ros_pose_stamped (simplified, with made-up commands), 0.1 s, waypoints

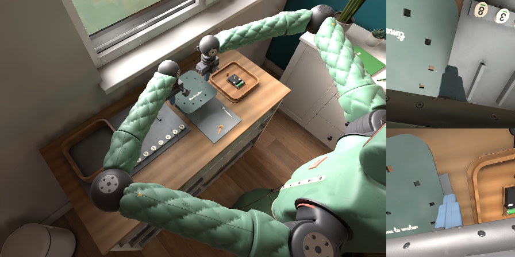R 777 -167 92, 0 -1 -100, -8 -100 1, 0. L 797 61 92, 0 1 -100, 8 100 1, 0. Base. Camera 303 452 968, 32 -36 -88, -73 -69 1
right_pose: {position: {x: 0.7769, y: -0.1675, z: 0.0924}, orientation: {x: 0.999, y: -0.040, z: 0.001, w: 0.004}}
right_gripper: {position: 0.0000}
left_pose: {position: {x: 0.7968, y: 0.0610, z: 0.0919}, orientation: {x: 0.039, y: 0.999, z: 0.007, w: 0.000}}
left_gripper: {position: 0.0000}
base: {forward: 0.0000, left: 0.0000, turn_left: 0.000}

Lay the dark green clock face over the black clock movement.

right_pose: {position: {x: 0.7547, y: -0.2374, z: 0.0972}, orientation: {x: 0.999, y: -0.038, z: 0.000, w: -0.001}}
right_gripper: {position: 0.0004}
left_pose: {position: {x: 0.7730, y: -0.0157, z: 0.0966}, orientation: {x: 0.040, y: 0.999, z: 0.001, w: 0.000}}
left_gripper: {position: 0.0002}
base: {forward: 0.0001, left: 0.0006, turn_left: 0.000}
